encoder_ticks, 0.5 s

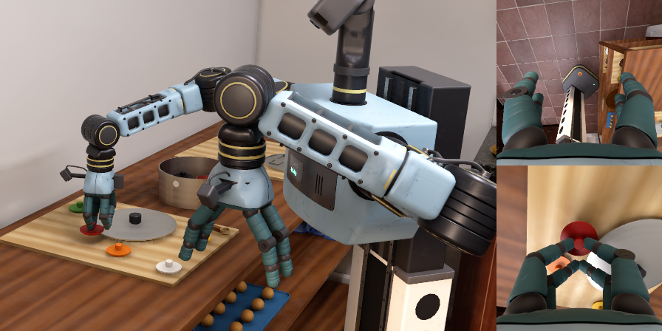R joints 64 85 -79 101 85 -76 133, 412 -449 839, 0 0 -100, -45 -89 0, 9, tips 18 -13 129, 19 12 130, -19 5 127, -19 -5 127. L joints 124 74 -97 107 -72 112 -15, 402 348 1107, -1 0 -100, 63 -78 0, 112, tips 19 66 131, 19 -66 131, -19 -66 131, -19 66 131. Torso joints 665. Base. Camera 765 1210 1536, -38 -87 -30, -92 38 6
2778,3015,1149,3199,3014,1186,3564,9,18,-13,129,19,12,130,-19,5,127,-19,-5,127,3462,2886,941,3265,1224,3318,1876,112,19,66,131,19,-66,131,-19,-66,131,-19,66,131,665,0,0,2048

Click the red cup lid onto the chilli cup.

2831,3303,1095,3277,3105,1199,3713,0,19,6,120,19,-16,114,-19,-16,114,-19,16,114,3462,2885,940,3264,1224,3318,1875,112,19,66,131,19,-66,131,-19,-66,131,-19,66,131,665,0,0,2048
